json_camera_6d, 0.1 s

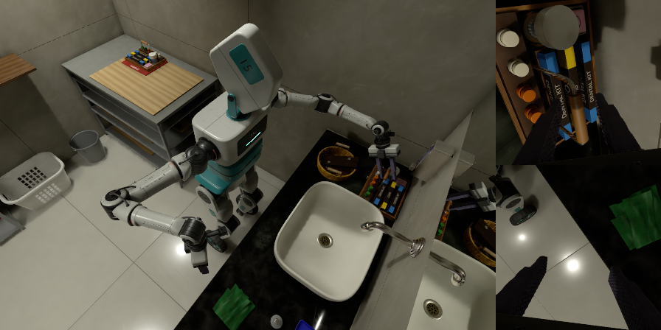R -162 346 954, -1 59 81, 18 79 -58, 87. L 707 56 1294, 33 89 32, 66 3 -75, 46. Base. Camera 2007, 1 -60 -80
{"right": {"position": [-0.162, 0.346, 0.954], "rotation": [0.984, -0.135, 0.113, 0.176, 0.794, -0.582], "gripper": 0.087}, "left": {"position": [0.707, 0.056, 1.294], "rotation": [0.677, -0.459, 0.576, 0.660, 0.032, -0.750], "gripper": 0.046}, "base": [0.000, 0.000, 0.000]}

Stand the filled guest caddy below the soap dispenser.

{"right": {"position": [-0.162, 0.346, 0.954], "rotation": [0.984, -0.135, 0.113, 0.176, 0.794, -0.582], "gripper": 0.086}, "left": {"position": [0.705, 0.054, 1.294], "rotation": [0.676, -0.458, 0.577, 0.662, 0.034, -0.748], "gripper": 0.048}, "base": [0.000, 0.000, 0.000]}
